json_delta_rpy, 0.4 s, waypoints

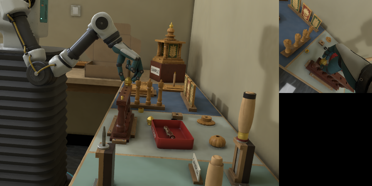R 499 -250 938, 0 1 -100, 99 14 0, 25, tips 15 26 124, 24 66 125, 6 66 125, -10 43 56, -22 42 51. Base. Camera 568 -1233 1117, -2 97 -23, 100 4 7

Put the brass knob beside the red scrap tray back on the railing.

{"arm": {"position": {"x": 23.0, "y": -14.1, "z": 28.8}, "rotation": {"roll": -0.1, "pitch": 0.1, "yaw": 8.0}, "grip": 0.40, "thumb": {"thumb_x": -0.1, "thumb_y": -6.0, "thumb_z": 0.0}, "index": {"index_x": 0.0, "index_y": 7.4, "index_z": 0.1}, "middle": {"middle_x": 0.0, "middle_y": 7.1, "middle_z": 0.0}, "ring": {"ring_x": 0.1, "ring_y": -1.9, "ring_z": 6.5}, "little": {"little_x": 0.5, "little_y": -1.6, "little_z": 4.6}}}
